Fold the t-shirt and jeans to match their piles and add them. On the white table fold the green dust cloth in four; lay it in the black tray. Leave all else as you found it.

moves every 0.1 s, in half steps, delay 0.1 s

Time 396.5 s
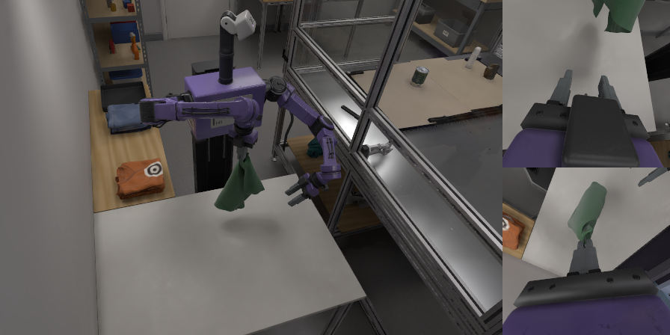C544 R510728497500600500592500461002e430692513 L563788501430571488487503599054e606758591

R494488501500466500500 L490490520499490514500e517502537
R495488504500466500500 L490490520498490513500e514504535
R495488504500466500500 L489490522498490513500e515502538
R495488504500466500500 L491488523498490513503e516498539
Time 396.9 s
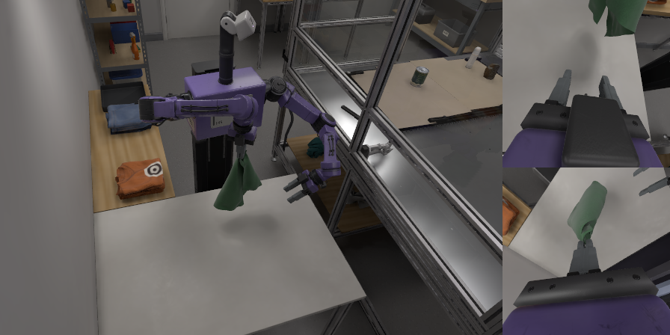C544 R509726498501600500598499482002e429690514 L562786505425564483480503598055e610759599

R495492504499466502500 L491488523499490514500e516494539
R495492504499466502500 L491490523499490514500e515496538
R496494502500466500500 L490490520499490514500e513496537
R496494502500466500500 L490490520498490513500
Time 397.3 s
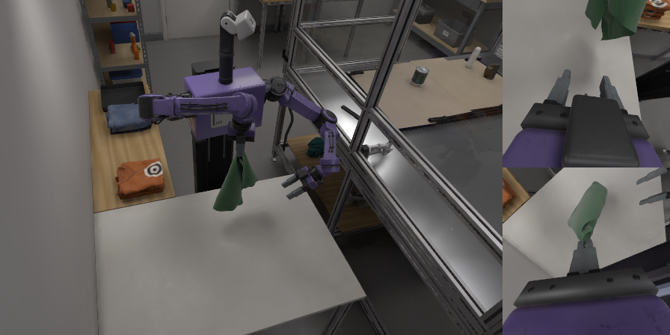C544 R509724498500600500600500500002e429690515 L560784509422559478475502597058e612758604

R496496502500466500500 L490490520498490513500
R496496502500468500500 L490490520498492513503
R496498502500478500500 L494492515499494512500
hold
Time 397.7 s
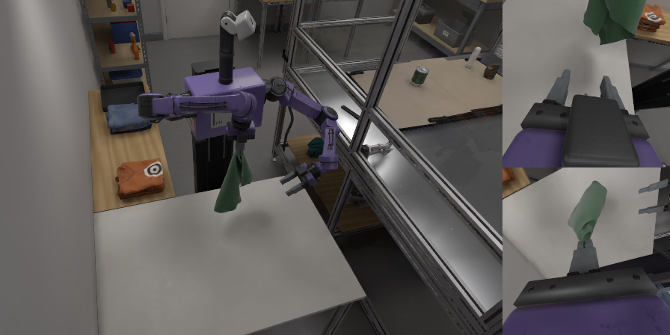C544 R508723499500600500598500522002e428689515 L558783512419551472468501595061e614758611

hold
L500500500500500500500
hold
hold
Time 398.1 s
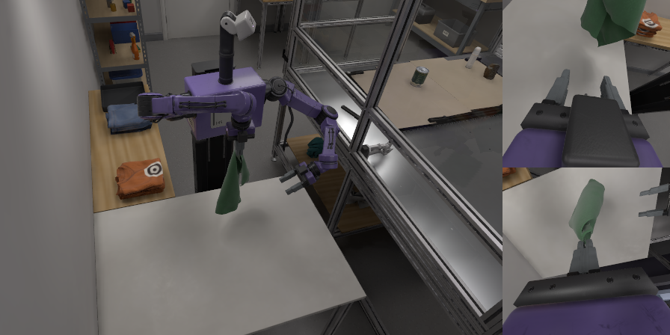C544 R508723499500600500597500524002e428689515 L558782513418550472467500595061e614758612

hold
hold
hold
hold
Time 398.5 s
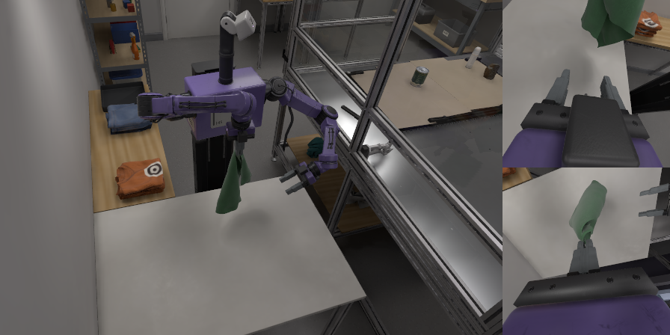C544 R508723499500600500597500524002e428689515 L558782513418550472467500595061e614758612

hold
hold
hold
hold
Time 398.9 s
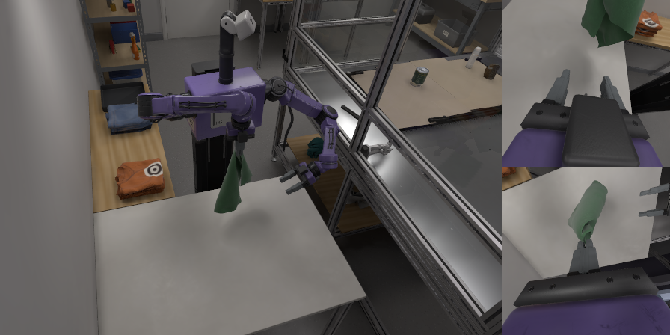C544 R508723499500600500597500524002e428689515 L558782513418550472467500595061e614758612

hold
hold
hold
hold
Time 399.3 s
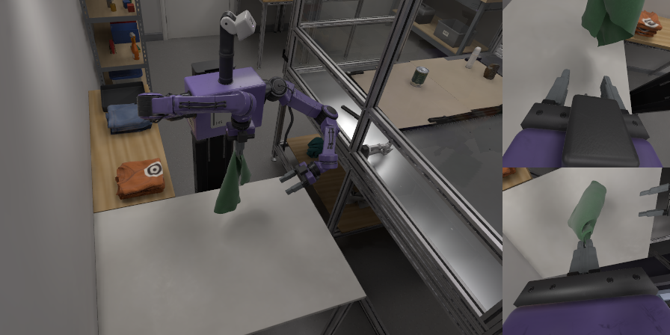C544 R508723499500600500597500524002e428689515 L558782513418550472467500595061e614758612

hold
hold
hold
hold
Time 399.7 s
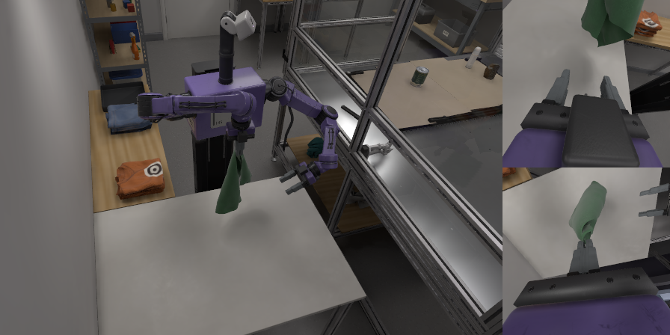C544 R508723499500600500597500524002e428689515 L558782513418550472467500595061e614758612

hold
hold
hold
hold
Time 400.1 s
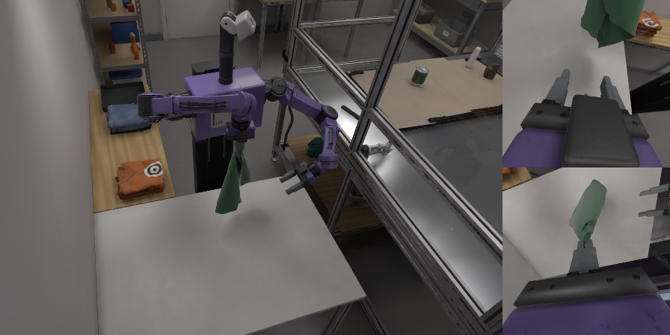C544 R508723499500600500597500524002e428689515 L558782513418550472467500595061e614758612

hold
hold
hold
hold
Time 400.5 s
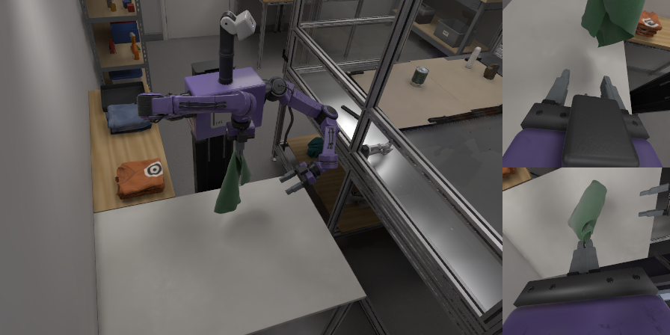C544 R508723499500600500597500524002e428689515 L558782513418550472467500595061e614758612

hold
hold
hold
hold
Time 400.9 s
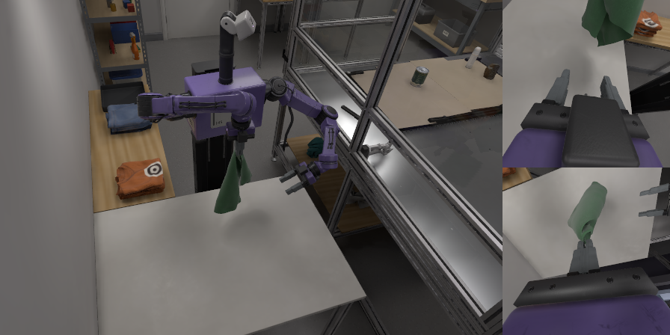C544 R508723499500600500597500524002e428689515 L558782513418550472467500595061e614758612

hold
hold
hold
hold
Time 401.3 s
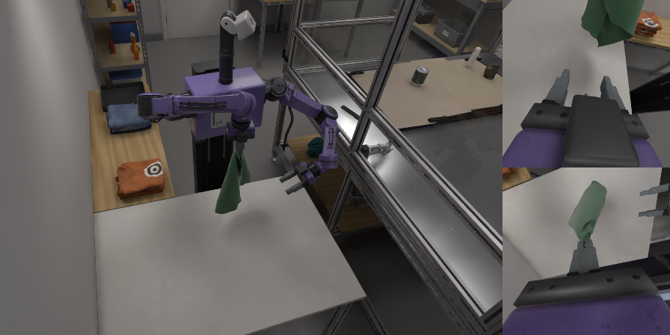C544 R508723499500600500597500524002e428689515 L558782513418550472467500595061e614758612

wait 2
R482502502 L500504500501500498500
R464504501500502500500 L501508498501500496500
R450508504 L504512498502500494500
R448512504502504501500 L502514497502500494497
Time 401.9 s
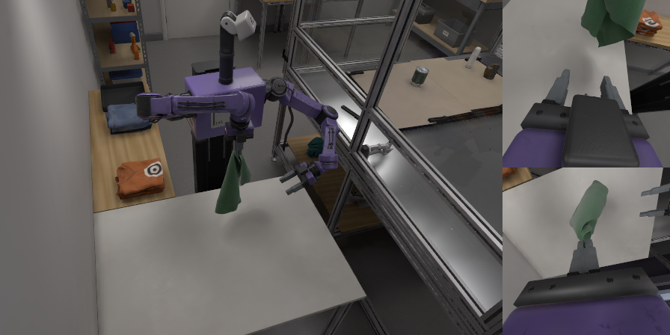C544 R505724499500600500597500524002e423690515 L559783513419551472467500595061e614758611

R451514506 L504514498502500494500
R456516506 L504514498502500494500
R461518506500502500500 L506512499502500494500
R461522506 L504512498502500494500
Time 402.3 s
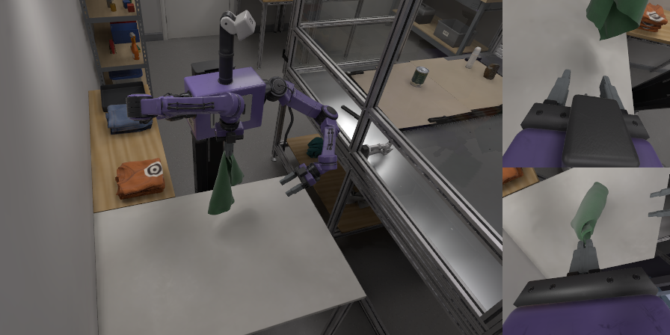C544 R496726499500600500597500522002e416692516 L559786513421554473467500595058e614758611

R463526507500504500500 L504514498502500494500
R463532510 L502514497502500494500
R467538511 L504514498502500494500
R473542510500502500500 L504514498502500494500
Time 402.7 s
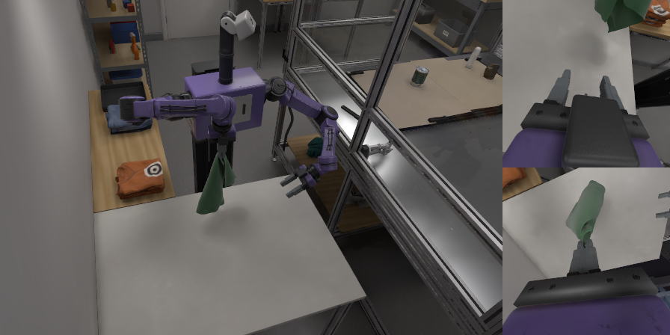C544 R491730501500600500598500521002e410694516 L560788512422557473467500595058e614757610

R481542506 L506514499502500494500
R490540503 L504514498502500494497
R503538500 L506514499502500494500
R513538499 L504514498502500494500
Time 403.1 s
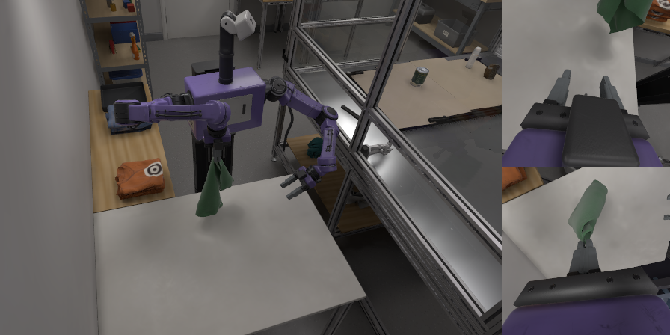C544 R487738502500600500598500520002e406699516 L561790512424560474468500595055e614757609

R522538496 L507514497502500494500
R530538497 L505512496502500494500
R534538495 L504514498502500494500
R536538494500500500500 L504514498502500494500
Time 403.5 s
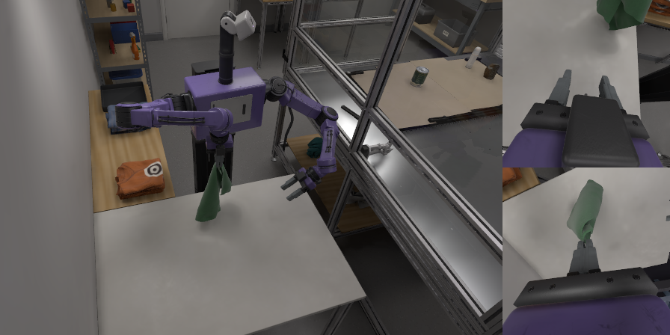C544 R491745501500600500598500520002e409701513 L562793511427563475468500595055e614757608

R537538493 L504514498502500494500
R537536493 L504514498502500494500
R536536494 L504514498502500494500
R535536496 L504514498502500494497
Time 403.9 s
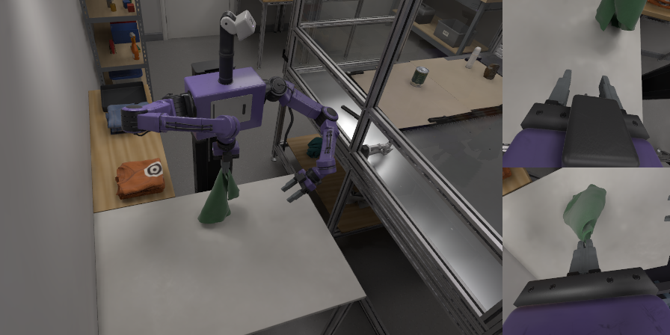C544 R497751500500600500598500519002e415702510 L562795511429566476468500595055e614757607

R534536495 L504512498502500494500
R532536493e529520484 L504512498502500494500
R532536493 L504514498502500494500
R532534493 L504514498502500494500
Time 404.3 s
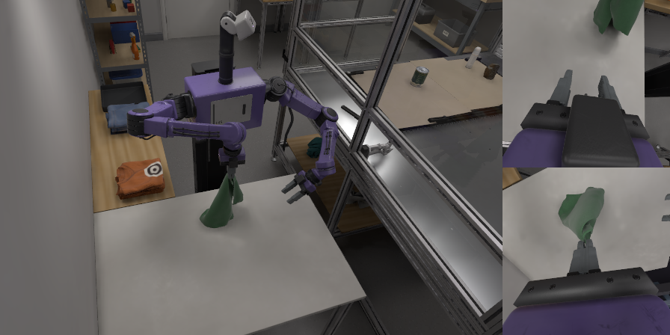C544 R503757499500600500598500520002e420705508 L563797511431568476468500595052e613757607

R534534495 L504514498502500494500
R532534496 L506512499502500494500
R534534495 L506514499502500494500
R534534495 L506514499502498494500
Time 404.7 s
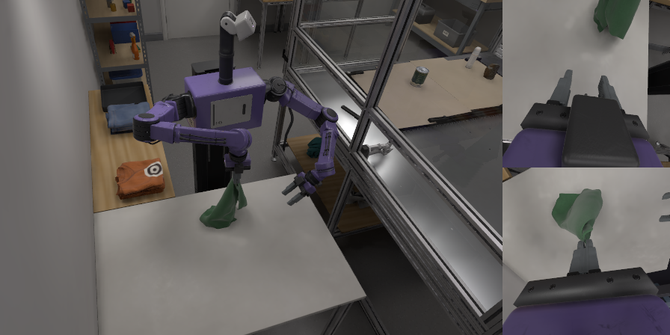C544 R508763498500600500598500520002e425707506 L564800510433571477468500595052e613757606

R534534495 L504514498502500494500
R532532493 L504512498502500494500
R522522496
L501504498
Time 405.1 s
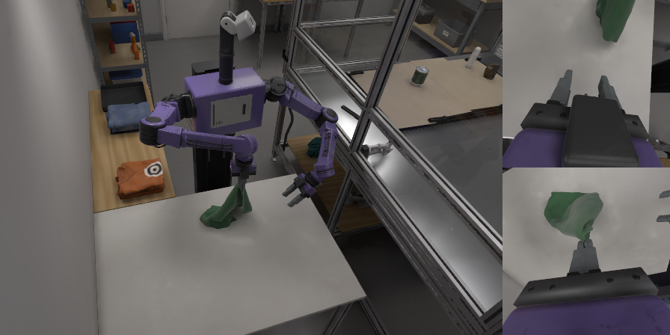C544 R514769497500600500598500519002e431709505 L564802510436574478468500595052e613757605

hold
hold
hold
R500500500
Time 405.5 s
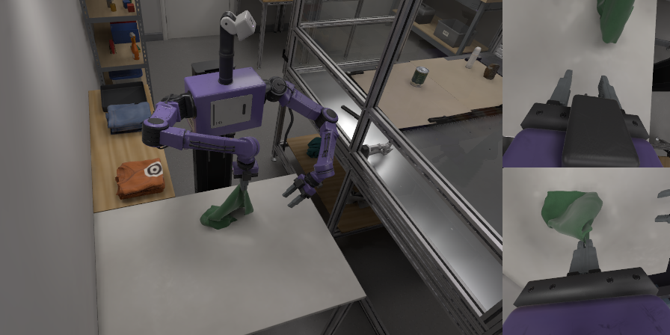C544 R515770497500600500598500519002e431710504 L565802510436574478468500595052e613757605

hold
hold
hold
hold
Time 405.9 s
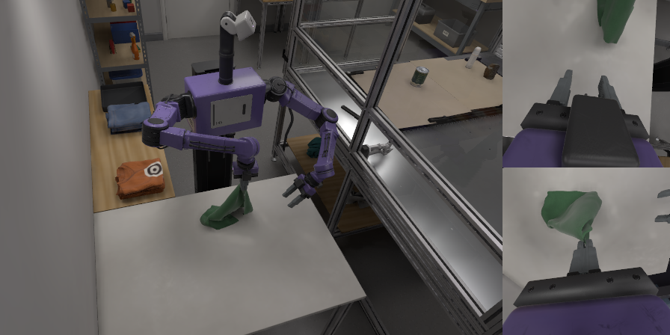C544 R515770497500600500598500519002e431710504 L565802510436574478468500595052e613757605

hold
hold
hold
hold
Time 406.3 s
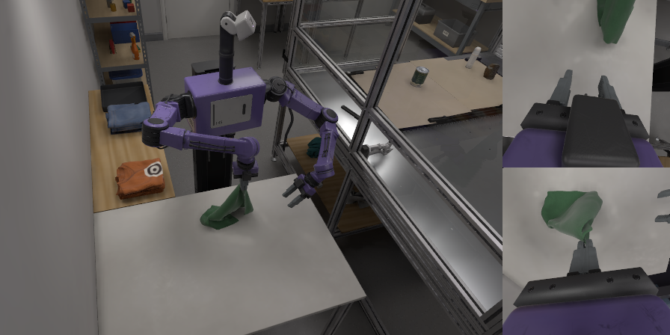C544 R515770497500600500598500519002e431710504 L565802510436574478468500595052e613757605

hold
hold
R499502502500490500500 L499500494501506498500
R499504502500482500500 L497500490501512496500
R499506502500474500500 L496502485502516494500
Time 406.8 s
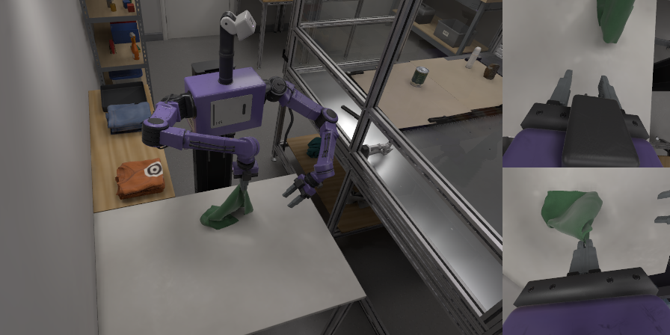C544 R515770497500600500597500524002e431710504 L564802509436574480470500595052e612757603

R499508502500472500500 L497504483500518493500
R500508503500470500500 L496502482500518493500
R500506503500470500500 L496500485500518493500
R500506503500472500500 L496502485502518494500
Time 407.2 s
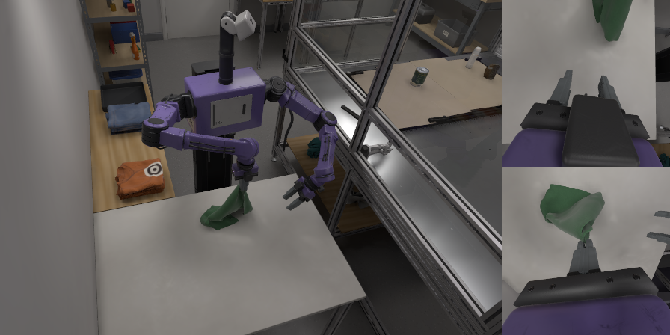C544 R515771498500600500592500540002e431710504 L564803506438577487481501598052e610757597

R499506502500472500500 L497502483502518494500
R499508502500472500500 L496504482502520494500e477502461
R499508502500472500500 L497502483500518493500
R498508503500472500500 L497502483500518493500
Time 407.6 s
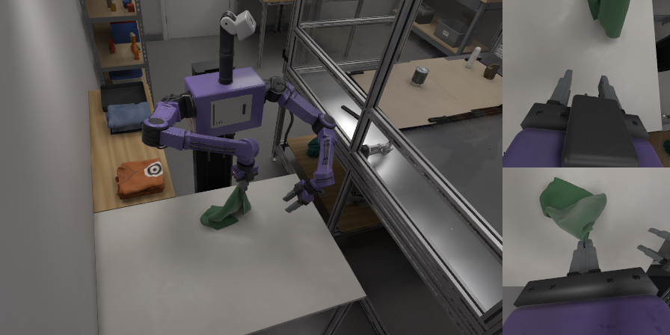C544 R515772498500600500584500554002e431710504 L563803503439579495492500600052e607756590

R498506503500470500500 L496502485500518493500
R499506502500470500500 L496502485501518496500
R499506502500472500500 L496500485501518496500
R500504500500482500500 L498500489501512496500
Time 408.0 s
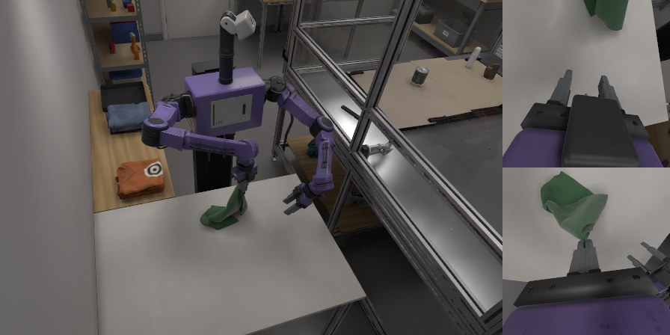C544 R514773498500600500575500566002e431710504 L563803501441581500501500600052e604756585

R499502502500490500500
hold
hold
hold
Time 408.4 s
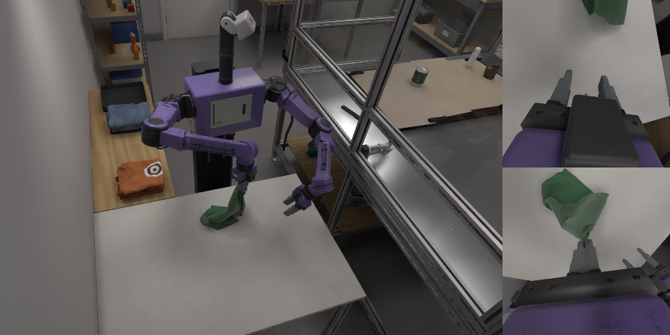C544 R514774498500600500570500571002e431710504 L563803500443582503505500600052e602755582

hold
hold
hold
hold
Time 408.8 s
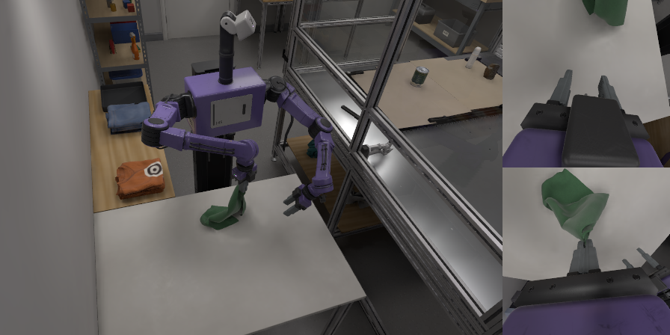C544 R514774498500600500571500571002e431710504 L563803500443582503505500600052e602755582

hold
hold
R493510500500504500500
R484520501500508500500
R476528500500514500500
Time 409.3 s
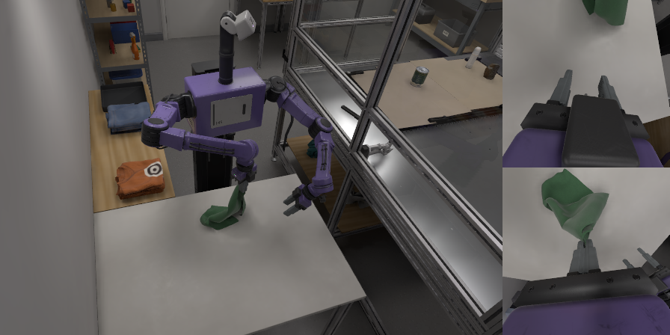C544 R514775498500600500571500570002e431710504 L563803500443582503505500600052e602755582

R473528500500516500500
R470526498500520500500
R468526499500522500500
R467524498500526500500
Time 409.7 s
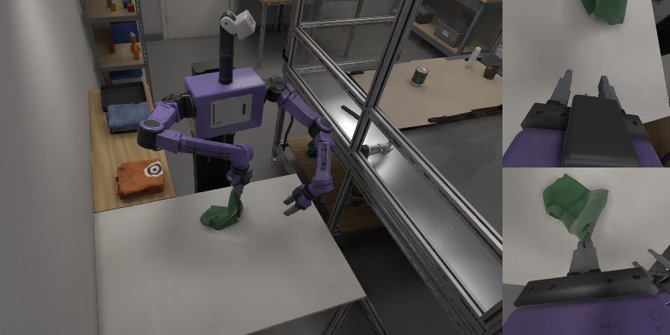C544 R509780498500600500579500561002e426713504 L563803500443582503505500600052e602755582

R467524498500526500500
R467522498500526500500
R467522498500526500500
R468522497500530500500e469520502
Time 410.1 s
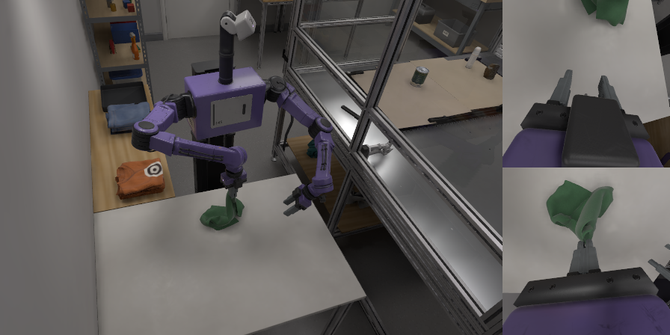C544 R504783498500600500587500550002e422714504 L563803500443582503505500600052e602755582

R468522497500532500500
R470524498500536500500
R470524498500538500500
R470524498502540501500
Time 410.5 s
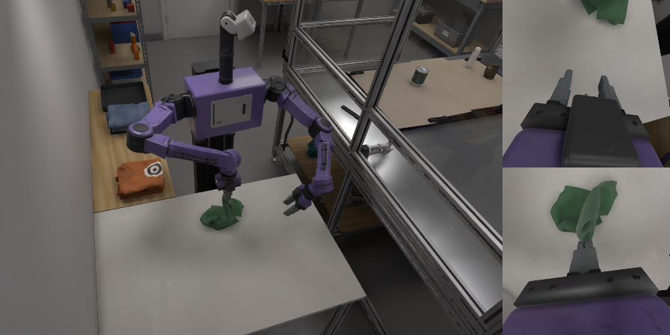C544 R498787497500600500595500533002e416717505 L563803500443582503505500600052e602755582

R470522498500540500500 L500500500
R471522499500540500500
R472522497500540500500
R472522497500540500500
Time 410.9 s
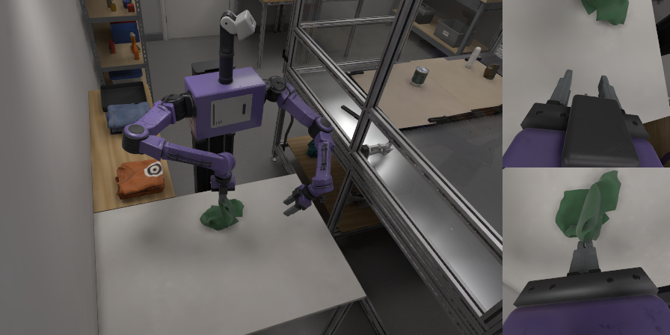C544 R493791497500600500600500509002e412720506 L563804500443582503505500600052e602755582

R472522497500540500500
R472522497500540500500
R474520498500540500500
R474520498500540500500
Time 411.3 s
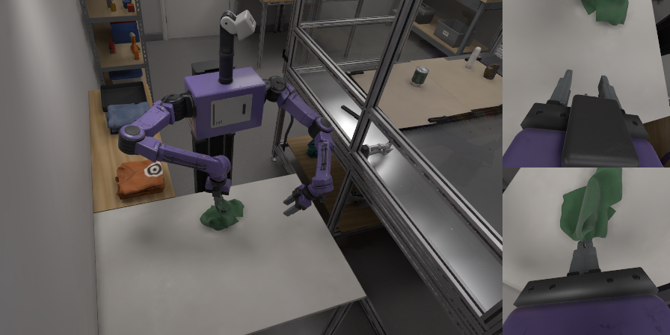C544 R489795496500600500599500486002e408722507 L563804500443582503505500600052e602755582

R476520500500540500500
R477522498500540500500
R478522499500540500500
R478520499500540500500e481518509
